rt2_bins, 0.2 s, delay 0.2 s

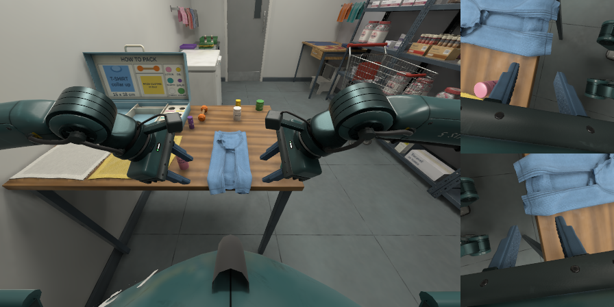R 372 -90 129, 30 42 -86, 94 0 33, 49. L 368 110 127, 31 -42 -85, -94 0 -34, 50. Base. Head 0 42. Camera 113 0 408, 74 0 -67, 0 -100 0

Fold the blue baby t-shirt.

0 131 128 122 128 124 128 120 132 127 122 128 124 128 121 128 128 128 128 128
